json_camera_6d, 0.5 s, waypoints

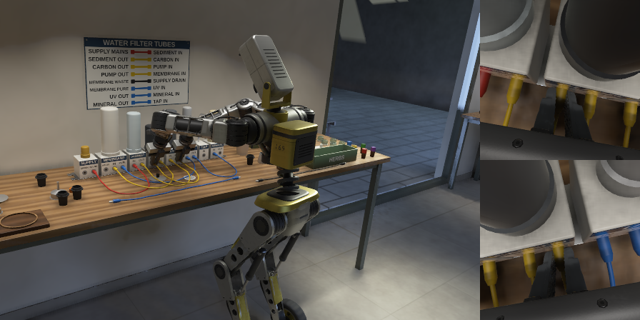R -314 -7 2156, -35 69 63, 81 -13 58, 13. L -425 11 2078, -34 69 64, 81 -13 58, 13. Base. Camera 727, 7 -95 -31
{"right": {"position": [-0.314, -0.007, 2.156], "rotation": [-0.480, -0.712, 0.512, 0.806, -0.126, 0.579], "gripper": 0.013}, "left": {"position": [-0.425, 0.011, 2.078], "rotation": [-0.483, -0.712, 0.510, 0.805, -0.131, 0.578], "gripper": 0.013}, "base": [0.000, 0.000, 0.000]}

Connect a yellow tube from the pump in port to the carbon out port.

{"right": {"position": [-0.314, -0.006, 2.156], "rotation": [-0.480, -0.712, 0.512, 0.805, -0.126, 0.580], "gripper": 0.024}, "left": {"position": [-0.424, 0.011, 2.078], "rotation": [-0.483, -0.711, 0.511, 0.804, -0.131, 0.579], "gripper": 0.024}, "base": [0.000, 0.000, 0.000]}
